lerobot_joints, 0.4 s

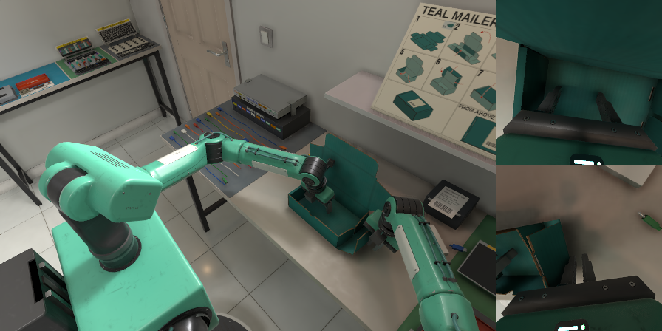R joints 94 40 -103 88 102 -72 45, 652 -196 47, -1 20 -98, 1 -98 -20, 12. L joints 75 20 -81 87 63 -87 67, 665 37 15, 25 0 -97, 2 -100 0, 70. Torso joints 590. Base. Camera 116 -423 895, 37 62 -69, 80 -59 -10
{"right_j1.pos": 93.9, "right_j2.pos": 39.9, "right_j3.pos": -102.5, "right_j4.pos": 87.9, "right_j5.pos": 101.7, "right_j6.pos": -72.1, "right_j7.pos": 45.0, "right_grip.pos": 11, "left_j1.pos": 75.5, "left_j2.pos": 19.7, "left_j3.pos": -81.3, "left_j4.pos": 86.9, "left_j5.pos": 62.8, "left_j6.pos": -87.1, "left_j7.pos": 67.0, "left_grip.pos": 64, "t1.pos": 590.2, "forward.pos": 0.0, "left.pos": 0.0, "turn_left.pos": 0.0}

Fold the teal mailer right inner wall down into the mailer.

{"right_j1.pos": 93.1, "right_j2.pos": 41.9, "right_j3.pos": -98.2, "right_j4.pos": 88.1, "right_j5.pos": 110.1, "right_j6.pos": -68.0, "right_j7.pos": 41.0, "right_grip.pos": 11, "left_j1.pos": 75.1, "left_j2.pos": 19.6, "left_j3.pos": -81.5, "left_j4.pos": 86.7, "left_j5.pos": 62.8, "left_j6.pos": -86.6, "left_j7.pos": 66.8, "left_grip.pos": 64, "t1.pos": 586.5, "forward.pos": -0.1, "left.pos": -0.1, "turn_left.pos": 0.0}
